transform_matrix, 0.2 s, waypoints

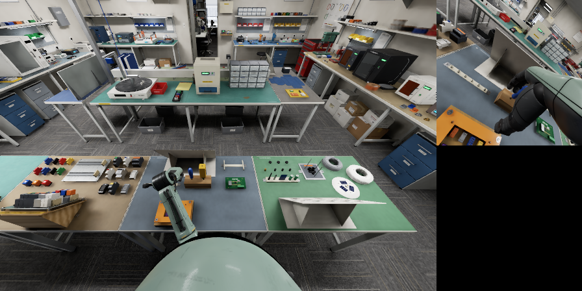R 563 255 213, 1 0 -100, 100 1 1, 89, tips 19 2 149, 31 110 150, 8 111 150, -13 48 79. Base. Head 0 45. Camera 111 1 983, 71 0 -71, 0 -100 0
matrix: -0.014 1.000 0.005 0.563 1.000 0.014 0.000 0.255 0.000 0.005 -1.000 0.213; gripper: 0.089; thumb: 0.019 0.002 0.149; index: 0.031 0.110 0.150; middle: 0.008 0.111 0.150; ring: -0.013 0.048 0.079
base: 0.000 0.000 0.000
head: 0.001 0.785

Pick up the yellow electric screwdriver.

matrix: -0.010 1.000 0.002 0.585 1.000 0.010 -0.002 0.227 -0.002 0.002 -1.000 0.251; gripper: 0.071; thumb: 0.019 0.012 0.149; index: 0.031 0.099 0.150; middle: 0.008 0.100 0.150
head: 0.001 0.787
